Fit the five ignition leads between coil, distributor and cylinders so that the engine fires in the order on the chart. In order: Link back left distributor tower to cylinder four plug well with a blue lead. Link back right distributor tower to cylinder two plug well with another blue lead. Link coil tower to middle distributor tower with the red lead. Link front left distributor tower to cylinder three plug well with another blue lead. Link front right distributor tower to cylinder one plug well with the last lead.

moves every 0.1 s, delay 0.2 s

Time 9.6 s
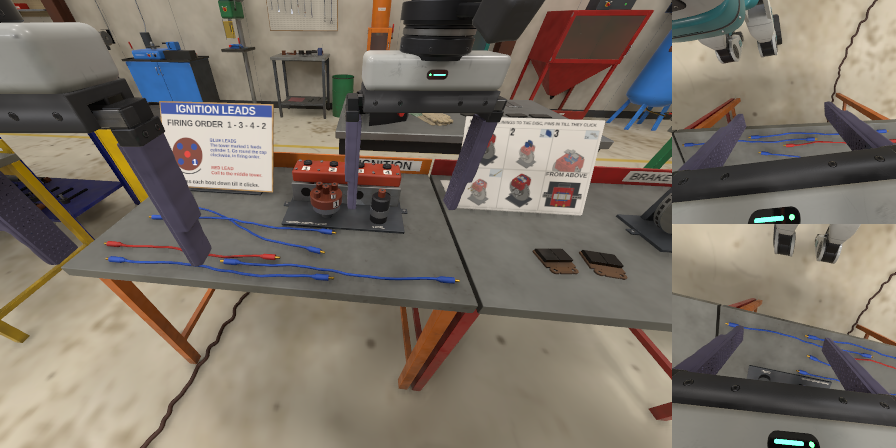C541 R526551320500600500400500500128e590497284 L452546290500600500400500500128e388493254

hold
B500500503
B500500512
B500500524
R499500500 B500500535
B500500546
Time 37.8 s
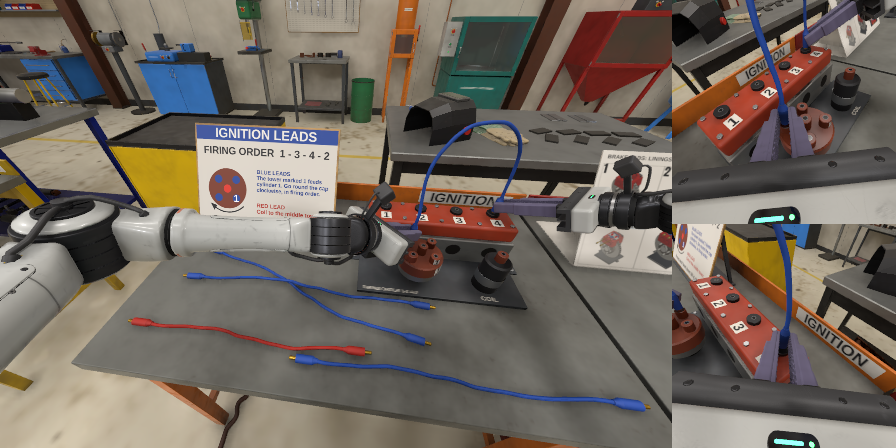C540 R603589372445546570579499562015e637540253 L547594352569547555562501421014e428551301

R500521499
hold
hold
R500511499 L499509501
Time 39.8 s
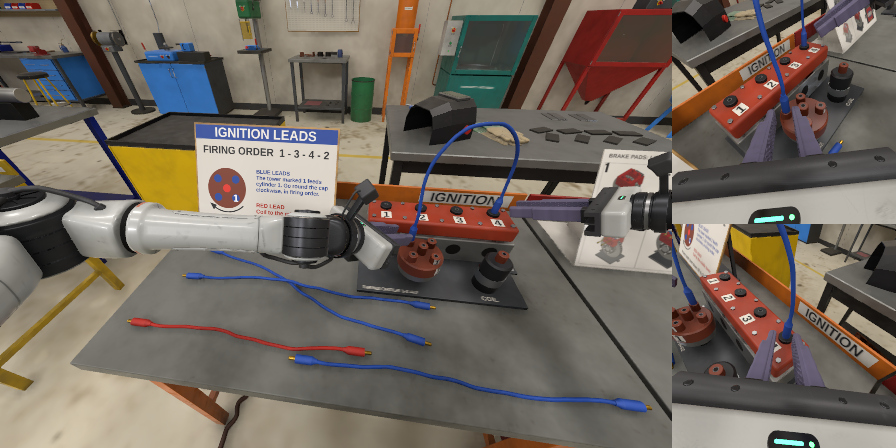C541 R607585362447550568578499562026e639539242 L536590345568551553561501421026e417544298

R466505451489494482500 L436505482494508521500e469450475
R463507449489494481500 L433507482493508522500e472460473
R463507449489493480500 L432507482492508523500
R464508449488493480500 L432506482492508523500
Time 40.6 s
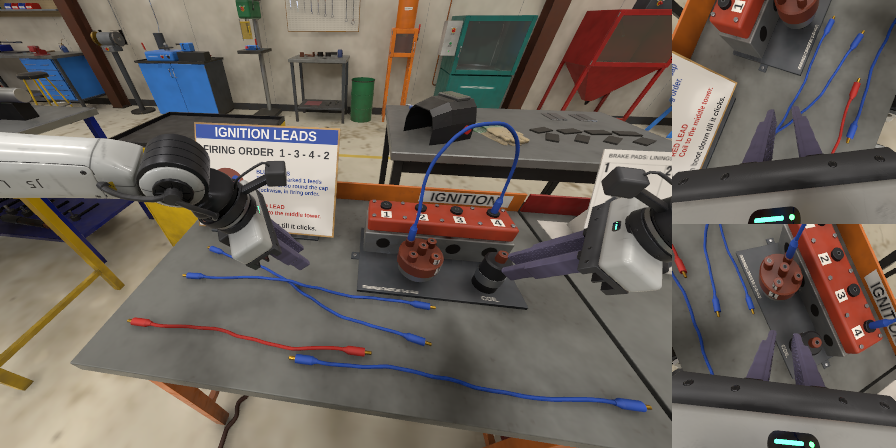C541 R581587320476588542561480577026e641538231 L482592329535589529538515409026e391517278

R477524498488493480500 L442521511492508522500e507497506
R478528508488494481500 L445523516493508522500
R479528513489494481500 L446525519493508523500
R480528515489494481500 L446524519494508523500
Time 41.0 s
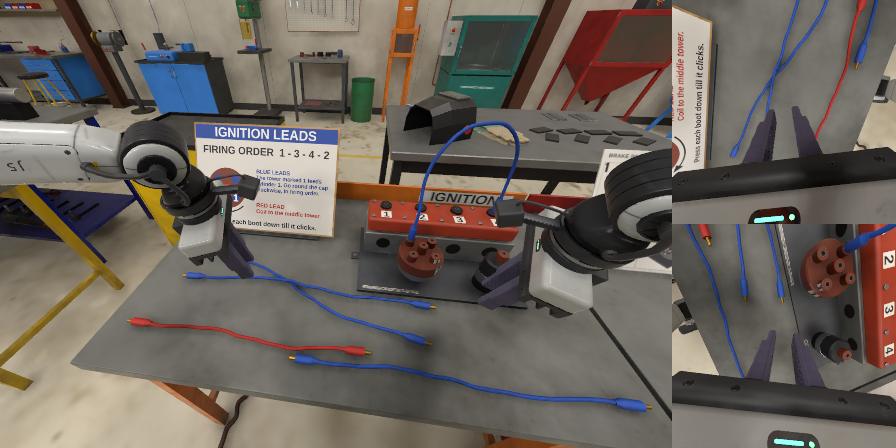C541 R569595312502597525546477586026e633527258 L455598329507598516521515403026e390515276

R480528515489494481500 L446523520494508522500
R479526514490494482500 L447523520494508522500e516515518
R481523513492494484500 L452520518495507520500e513520516
R484519511493495486500 L459517515496506517500e509521512
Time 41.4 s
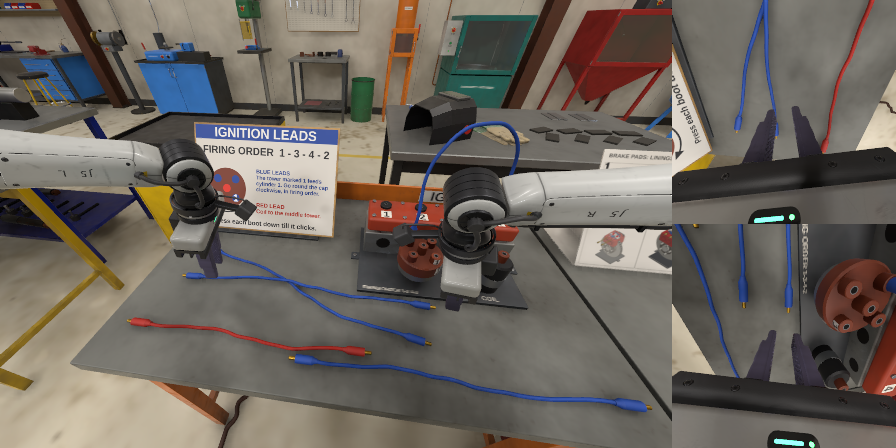C541 R560608318530595510532481593026e608525287 L431609337476597507505509401026e396518283

R489513508495496490500 L471512511497504512500e507516509
R493508505497497494500 L483507507498503508500
R497504503 L492502503
L498501501
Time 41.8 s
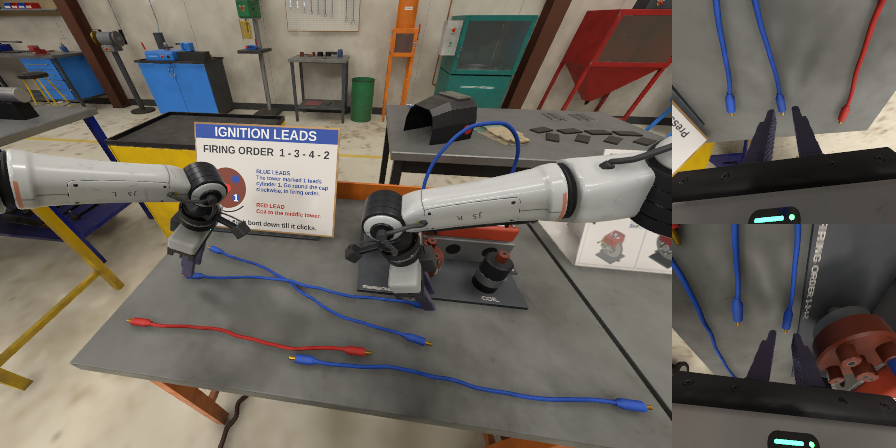C541 R553616323550587502522486597026e586530299 L413616343454589503495501400026e401526288

R500500500501500500500
hold
hold
R499505501500500500497 L500505500500500501500
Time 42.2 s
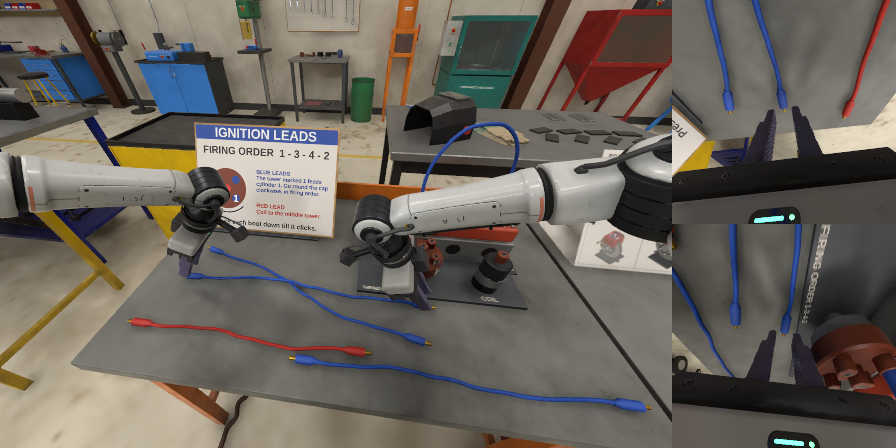C541 R552618323551586502520486597026e583531300 L411617344451587503494500400026e401527289

R499510501 L501511500
R499512501499500500500 L501514501
R499512500498500501500 L501512500
R499508499496500501500 L501507500
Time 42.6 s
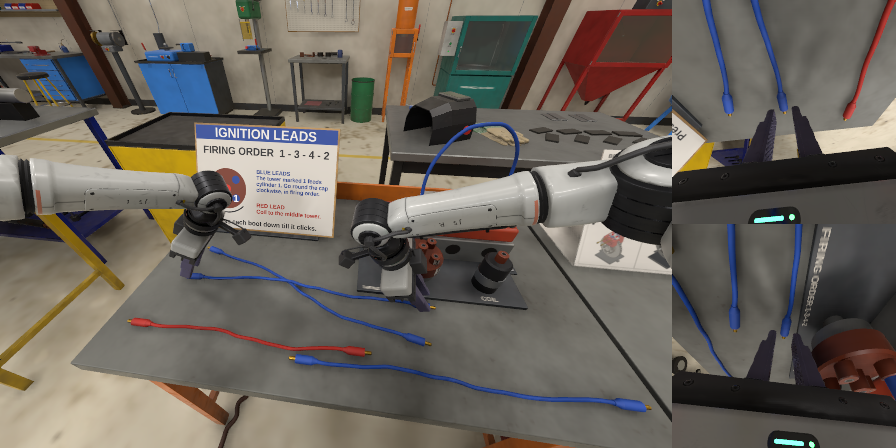C541 R552619324552586502520486597026e582532300 L411619344450586503494500400026e402528290

R499503497494500502500 L500504500
R499503498493500502500 L500505500
R500506498492500502500 L500507500
R500507499 L500507501
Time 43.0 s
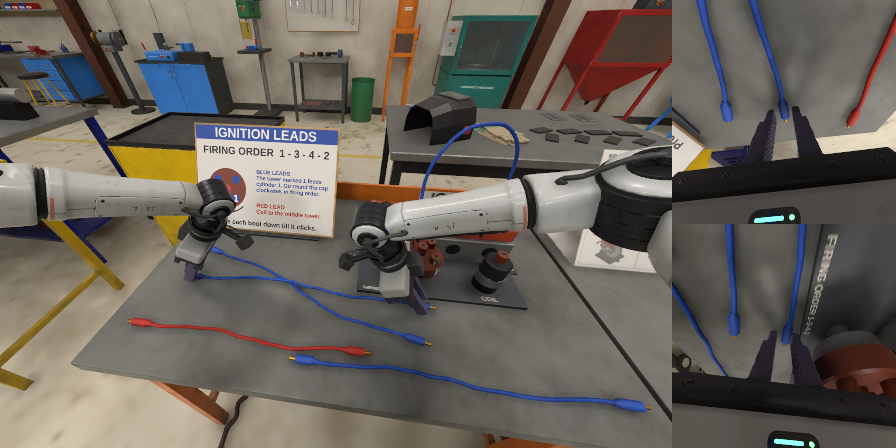C541 R551623323550586496521492598023e581535300 L412623344450586503494500400026e403530291

R500505500498500500500 L500505500
R500503500
L500501500
hold
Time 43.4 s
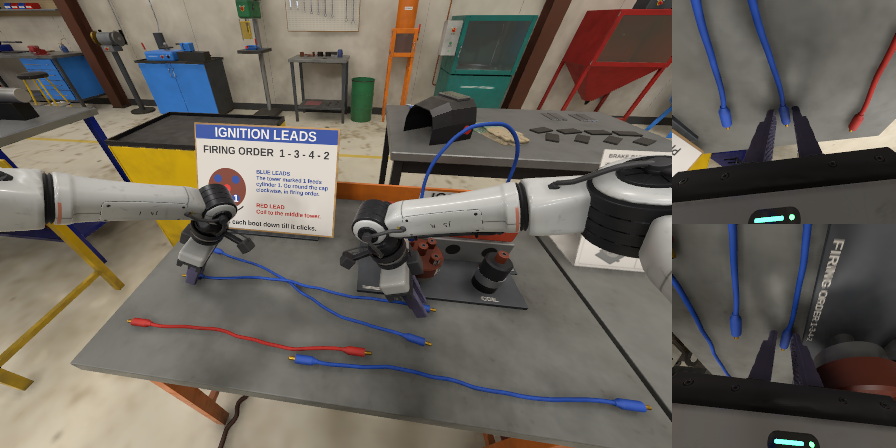C541 R551625323549587490521500598023e581537301 L412626344450586503494500400026e403531291

R500500500500500500477 L500501500500499500474
hold
L500501500500500500500
hold
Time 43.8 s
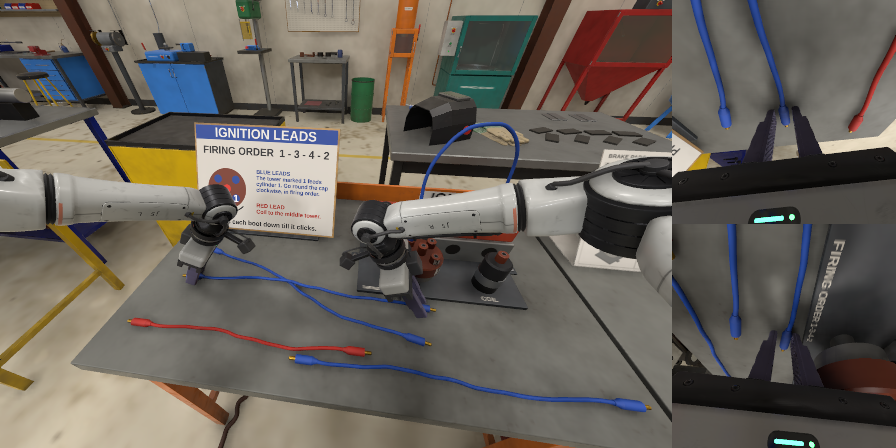C541 R551626323549586490521500598021e580537301 L412626344450586503495500400026e403532291

hold
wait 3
R500496499501500503500 L500496500500500497500
R499490497501500507500 L501489500500500493500
R499480494503500513500 L503477500500500487500
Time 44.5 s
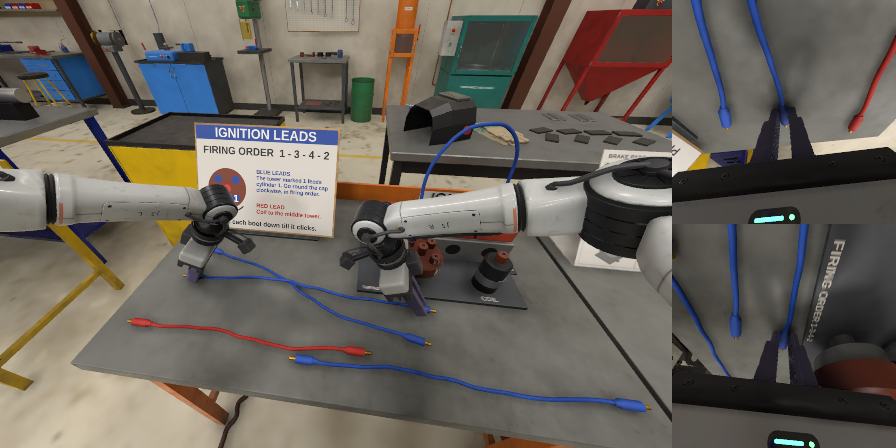C541 R551626323549586490521500598015e580537301 L412626344450586503494500400015e404532291

R499471492504501518500 L505467500499499482500
R498464491505502522500 L509460499498498477500
R498460491505502525500 L514456499498498474500
R499460493506503527500 L521455499499497472500
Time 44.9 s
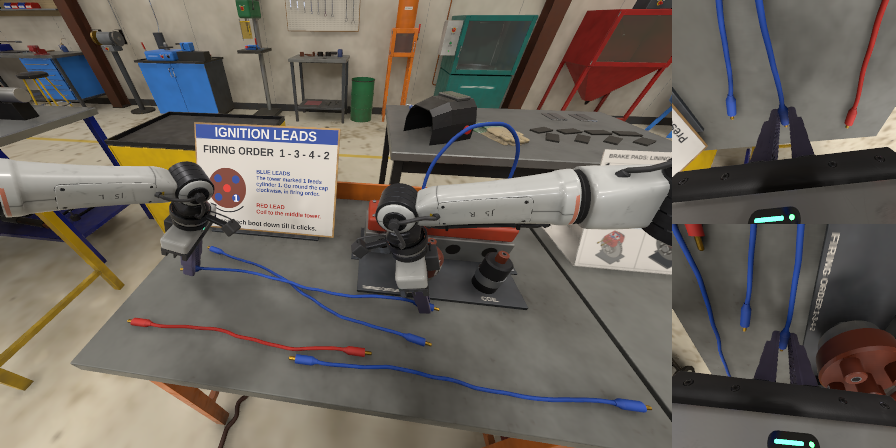C541 R551618321532594494521499598015e595531296 L413617344467594503495501400015e395527285

R500461495506505527500 L528457500499496472500
R500464499507506527500 L535461502499495472500
R501468503508507526500 L542464503500493472500e493499491
R502472506508509525500 L550468504501492473500e494503493
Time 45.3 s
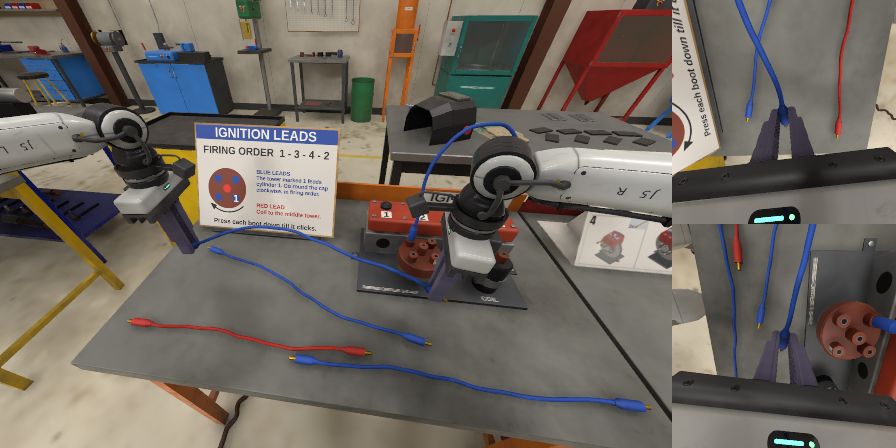C541 R550600318493600503526499597015e620529277 L422597344507600501500501400015e386525275

R503475508509510525500 L557472505502491474500e494507494
R504479510510511524500 L562478507503490474500e495508496
R505483512511511522500 L566480509504489475500e496512498
R506487513511512520500 L568485511505488477500e499513502
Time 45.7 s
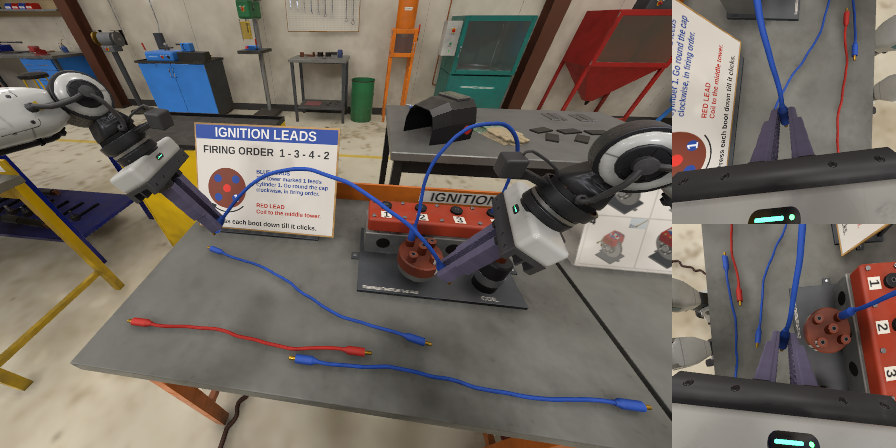C541 R551588319461590517537499593015e635534255 L440584346542591505510501401015e383526273

R507490514511512518500 L569490513506488479500e503511506
R508493514510512516500 L570494513506488481500e509508512
R508495515509513513500 L569496514505488484500e515503517
R509497515508513509500 L568498514505488488500e525493524
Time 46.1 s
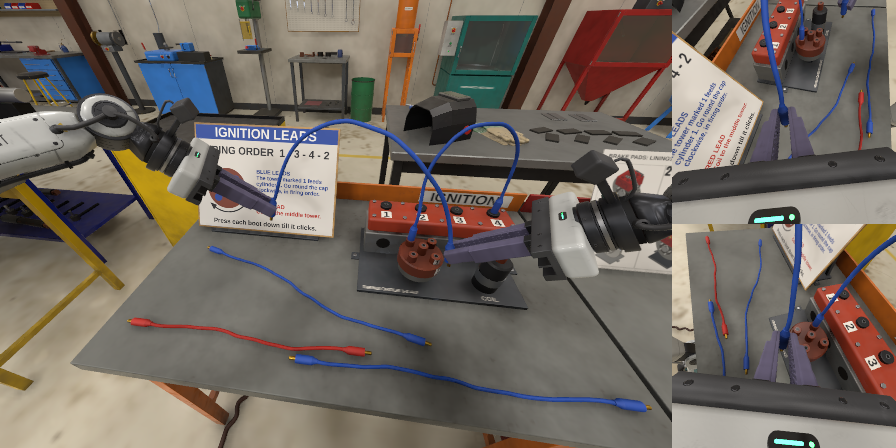C541 R554580325438566542555499583015e640539237 L473576351571567522529501404015e383531274

R509499513505512506500 L566499514504489493500e536477528
R509500510502510503500 L558500512502490496500e545463527
R508500508501509501500 L549501511501492499500e555448521
R507500508501509500500 L545501509501493500500e572434512
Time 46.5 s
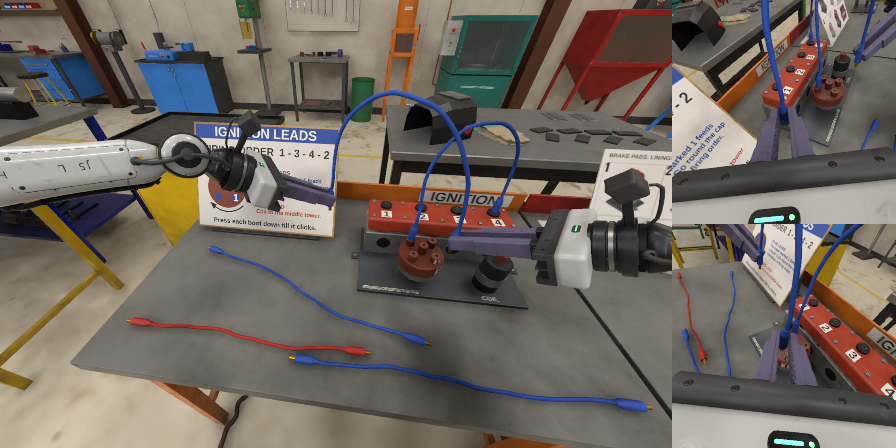C541 R558579332439551560570500571015e641540229 L503574358576551539546500411015e394527284

R508500508500508500500 L546501511500493501500e587436504
R509500508500507500500 L547500515501492501500e589455499
R507500510500506500500 L549501516501493501500e580478498
R504503512500505500500 L550503518501494501500e571496499
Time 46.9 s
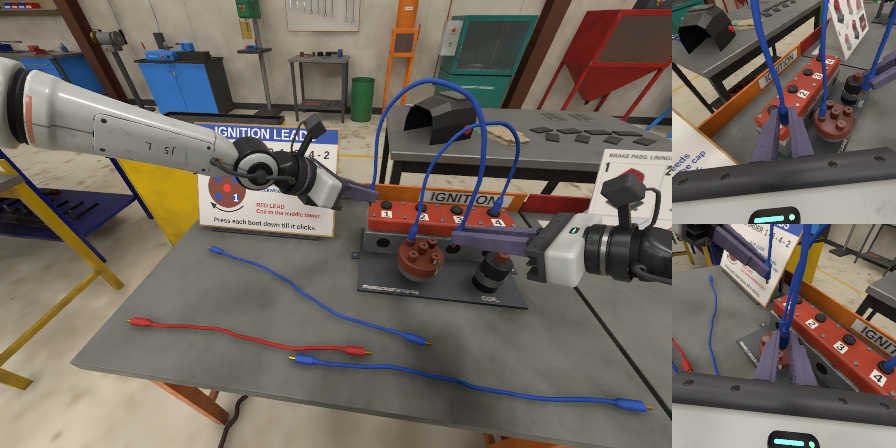C541 R561579335447550568579500561015e641540229 L524574362572550547555499417015e424503291

R501507516 L548507517e556510502
R496511518500501500500 L540512517501498500500e541521506
R491513519500501499500 L530515516
R489515519 L523516515
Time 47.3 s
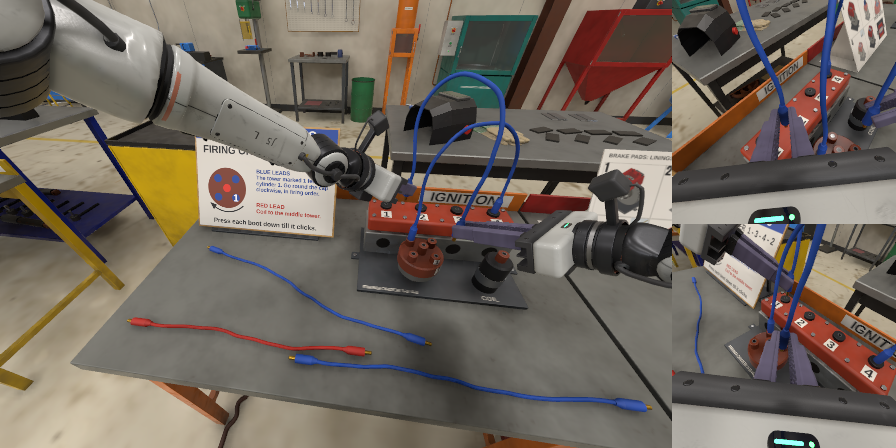C541 R563580341451550572583501556015e641540233 L546575370568550553561499421015e452501292

R490513516 L516514512
R493509510 L509510508
R496503505 L505505504
R498501502
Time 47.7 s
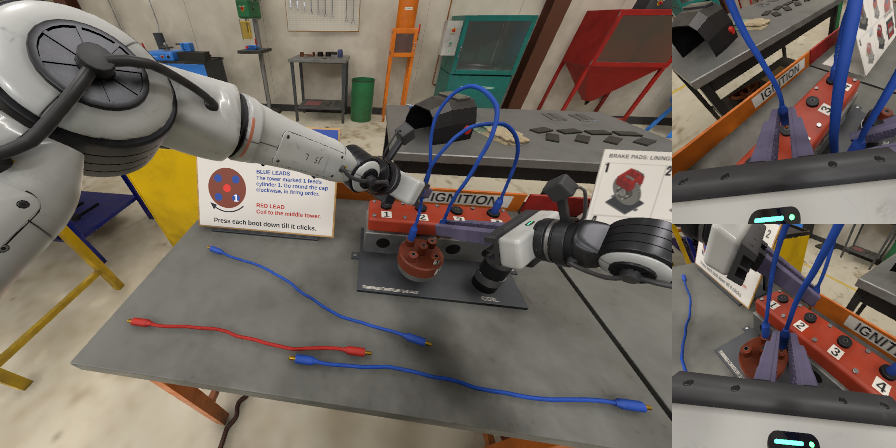C541 R559587349452550572583500555015e639541243 L557581376568550554562500422015e461513296

hold
hold
hold
hold
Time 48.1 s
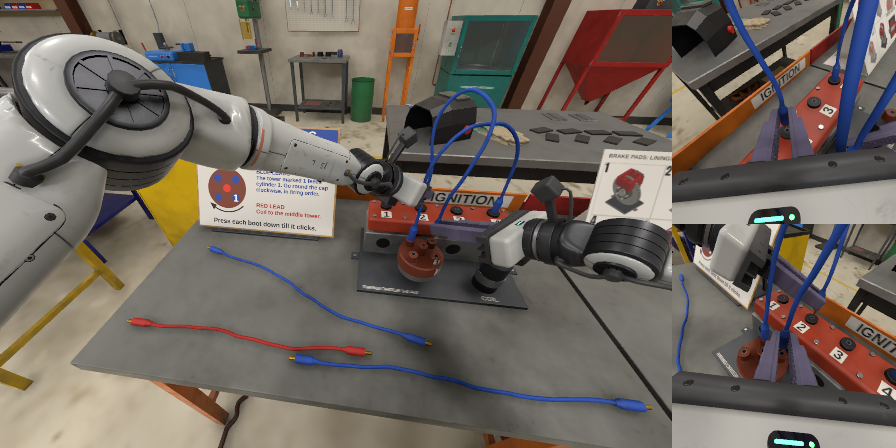C541 R558588350453550572584500555015e638542246 L558583377568550554562500422015e462516297

R501500500 L500501500
R501502500501500501500 L500503500
R501504500 L500505500
R501506500 L500506500
R501506500 L500507500
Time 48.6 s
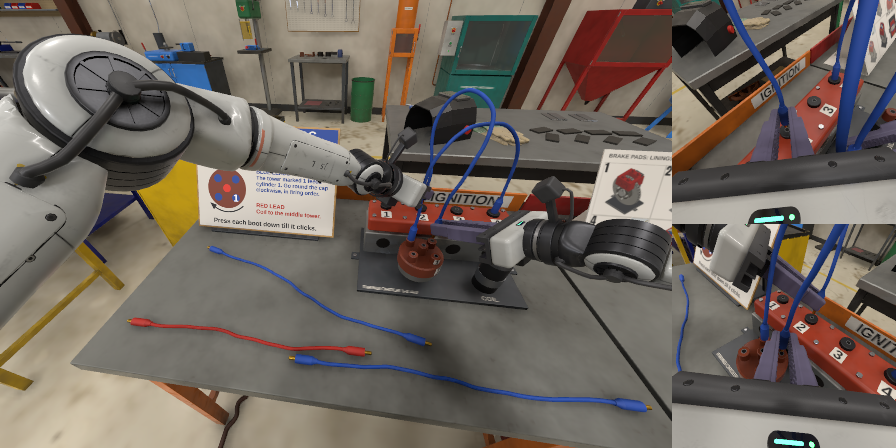C541 R558588350452550572583500555015e639542245 L558583377568550554562500422015e462516297

R500507500 L500508499
R500510500 L500510499
R500512500 L500513500
R500515500 L500519500
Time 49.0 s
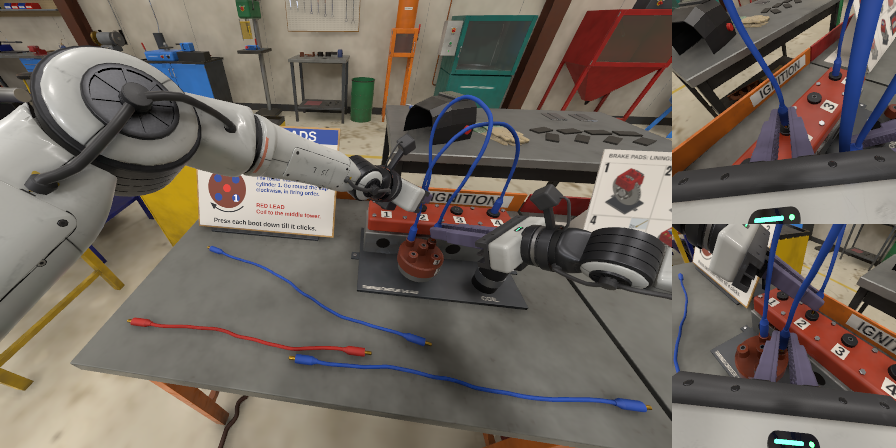C541 R558591350452549573584500555015e639543245 L558586377568550554562500422015e463517297

R500518500 L500523501
R500519500 L500522500
R500521500 L500523500
L500520500498500503500
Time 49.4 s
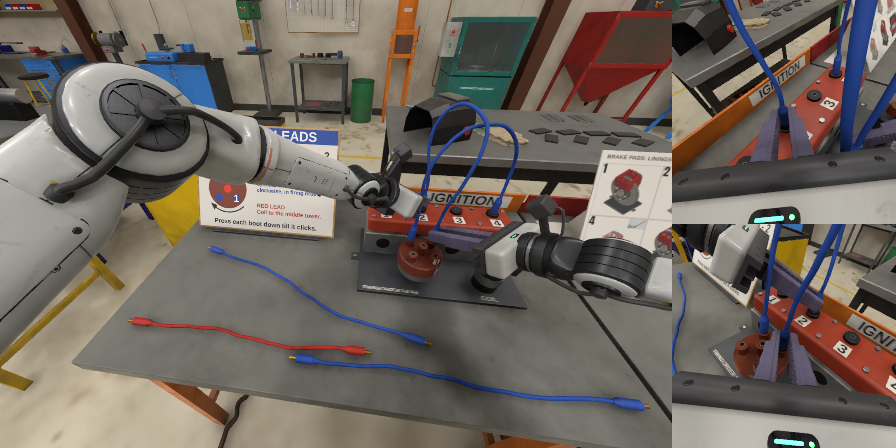C540 R558593351452547574583499555015e639544246 L558588378569548555562500422015e463520298

hold
hold
R500510500 L499511500
R500503500496500499511 L500503500497500504511
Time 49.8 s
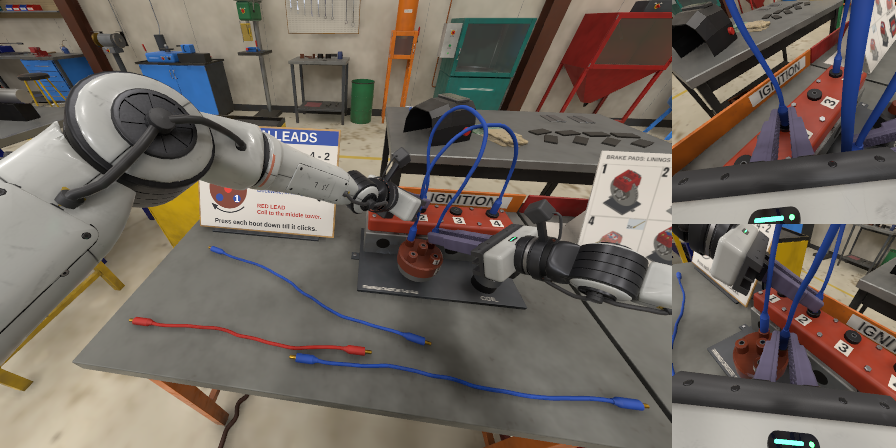C540 R559594352452546574583499555015e639545247 L559590379570546555562500422015e464521299

R500502500 L499502500
L499501500
R500500500
hold
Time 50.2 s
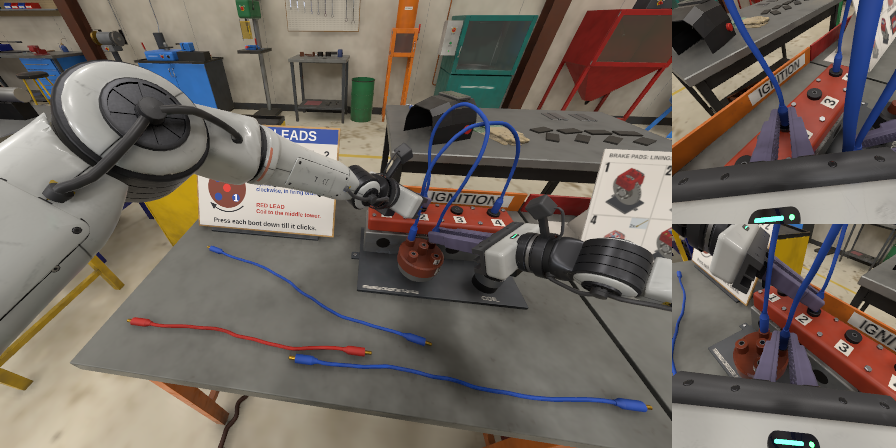C541 R558594350452548573583500555020e638544246 L558589377569548554562500422020e463519297

hold
hold
hold
R502498497 L497498497
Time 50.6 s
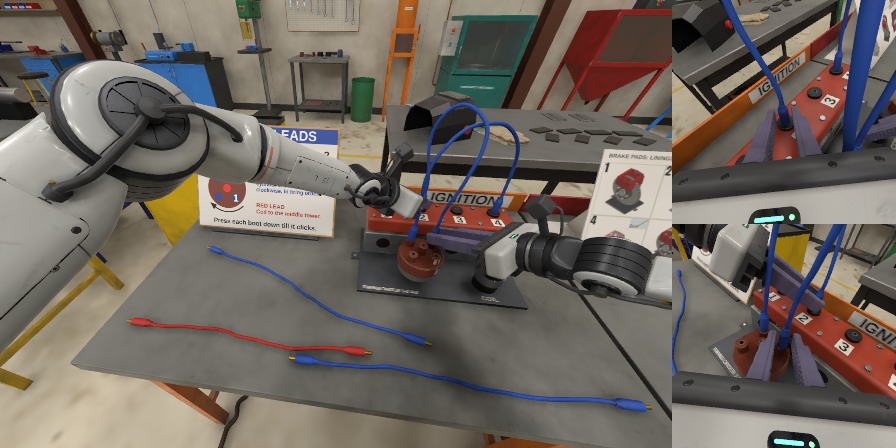C541 R558594350452549573583500555026e638544246 L558589377568549554562500422026e463519297

R505495492 L492495494
R509490485 L485490489
R511487480499500499500 L478487484500501501500
R508487477498499497500 L469487479499502504500
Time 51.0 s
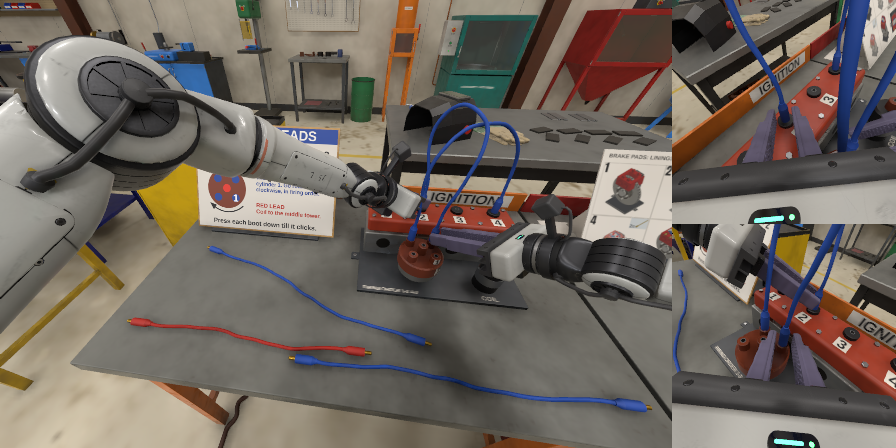C541 R559593349452549573583500555026e639543243 L556588376568549554562500422026e463516296

R501490477496497494500 L461491475498503507500
R491497479494495491500 L452498472497504510500
R482503482492494488500 L446504470496506514500
R478507484491493486500e496494527 L442508469495507516500e470492496
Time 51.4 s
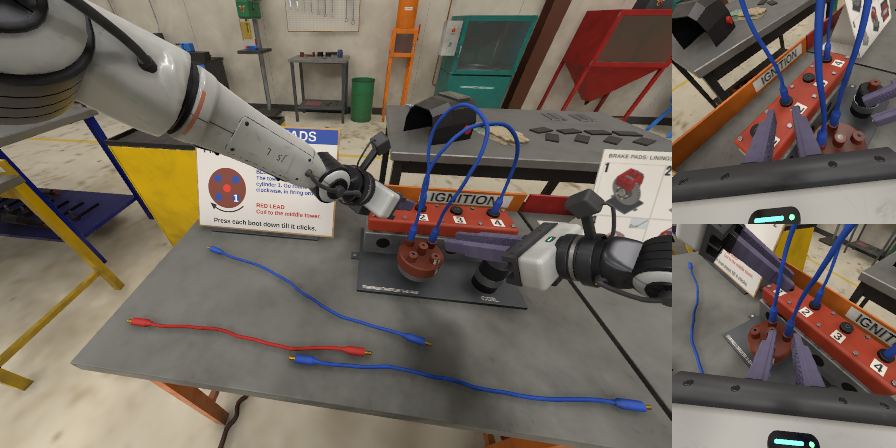C541 R562588338454555569582497557026e641541234 L540583366566555551560504420026e454501292

R477509483491493486500 L439509468494507517500e446490489
R478509483491493485500 L430512460493508519500e437492486
R477508483491492485500 L427509463495507519500
R477508483490493485500 L435510467495507518500e447504484
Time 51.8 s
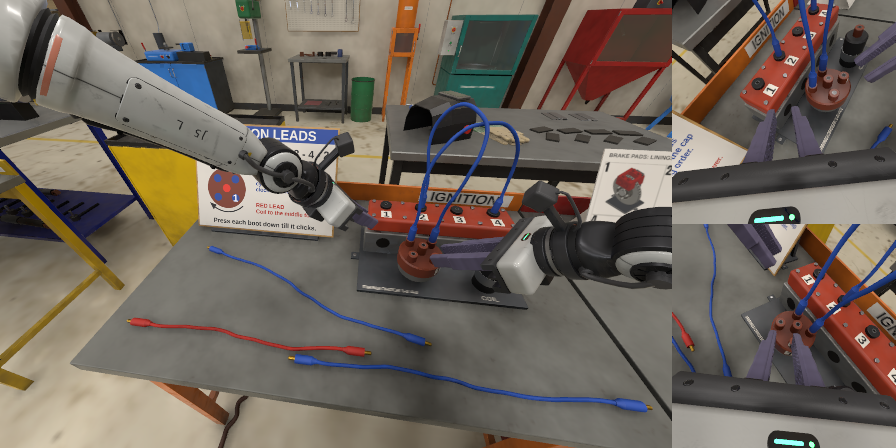C541 R554590331459570558575489565026e639538244 L520586354558570543552509415026e435493287

R479508484490493486500 L439510468495507518500e445515485
R478508484491493486500 L437510468495507517500e445522485
R478508482491493485500 L436510469494507517500e449527485
R479509483490493485500 L436512472494507518500e456531486
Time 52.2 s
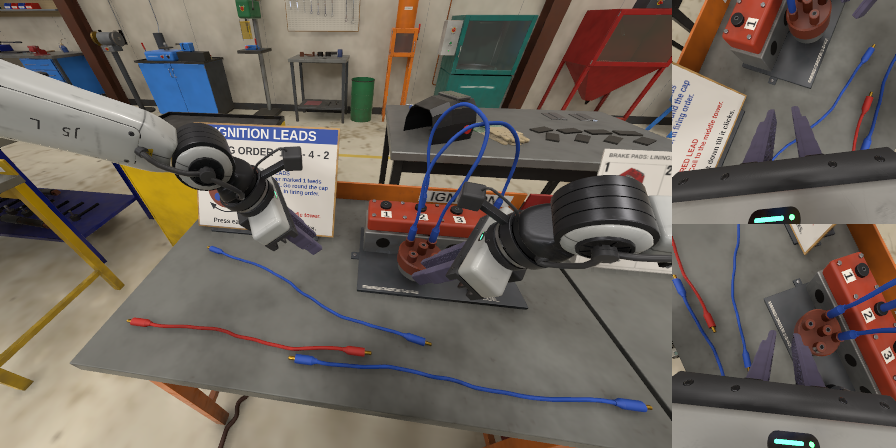C541 R543594323473587541562483576026e631534262 L488590336538587531538516409026e411493279

R480512484490492485500 L437514477495507519500e464533488
R480514485490492484500 L438517482495507520500e472531491
R480516485490492484500 L439520486494506520500e480527494
R481518485489492484500 L440521489494507520500e486522496
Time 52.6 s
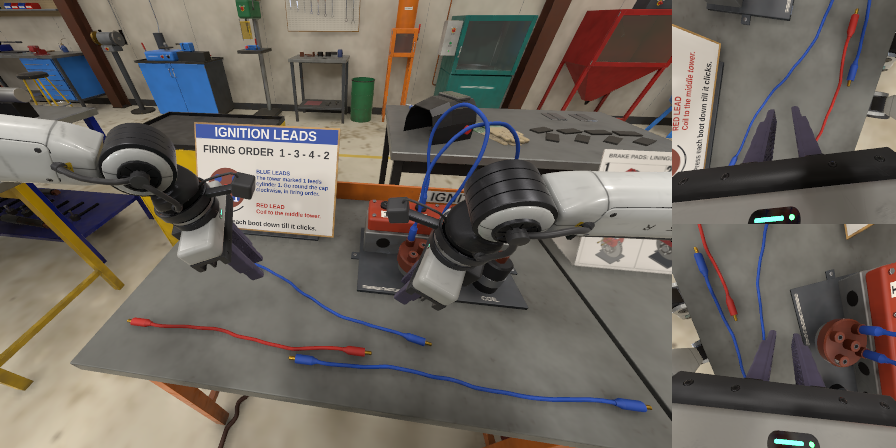C541 R534599315491596526549482585026e616528281 L460595325517596521523517404026e390506271

R482519485489492483500 L440521491494507520500e490519497
R481517486490492483500 L440522491495507521500e490521497
R481517486490492484500 L439522491495507521500
R481517486489492484500 L440520491495507520500e493516496
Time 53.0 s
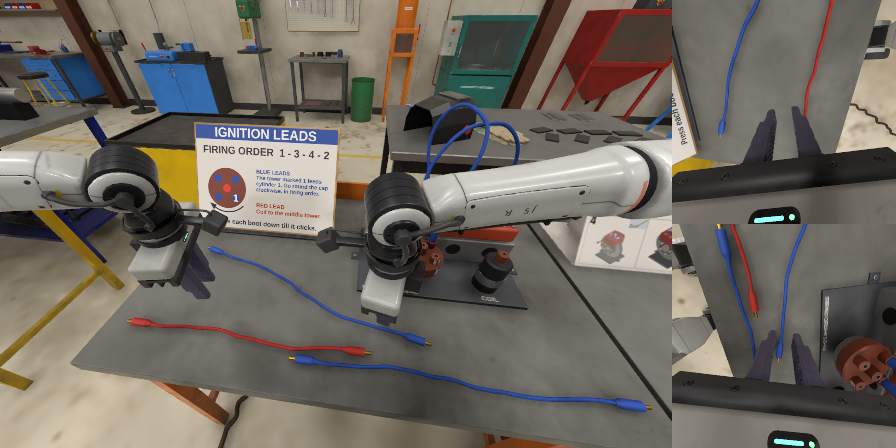C541 R525606308515598510533485593026e592526296 L434604319490599512508513401026e383517268

R482517486490492484500 L442519492495507520500e491522495
R483515488491492485500 L447517493495507518500e492522495
R486512490492493488500 L455515494496505516500
R490508493495496492500 L468510496497503512500
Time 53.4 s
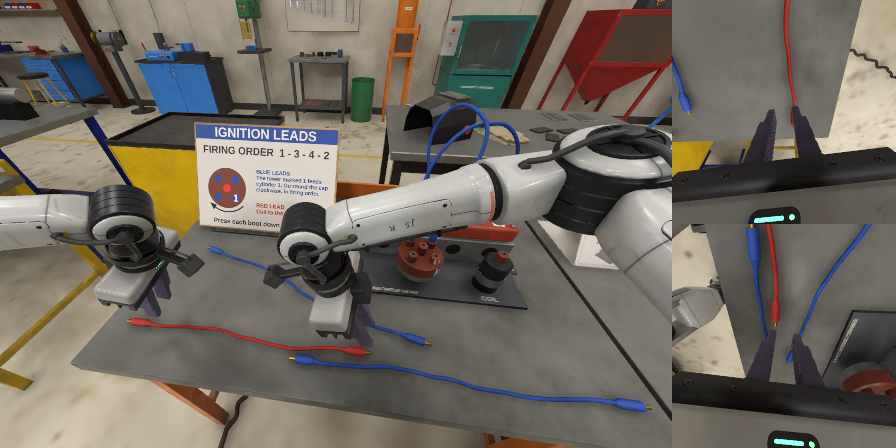C541 R517614302539592498519494598026e566530302 L409613315463593507494506400026e378526266

R494505495497497495500 L480506497498502507500
L490502498e498505497
L497501499500501501500e498504498
hold
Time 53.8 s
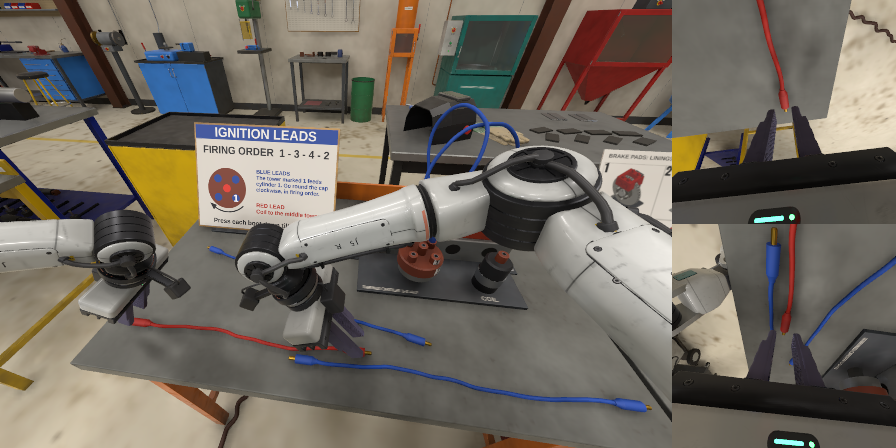C541 R513617299550587494512500599026e551535301 L397617313451587506489500401026e377530264

hold
hold
hold
R500504501500500500497 L501504500
R499509501 L501508500
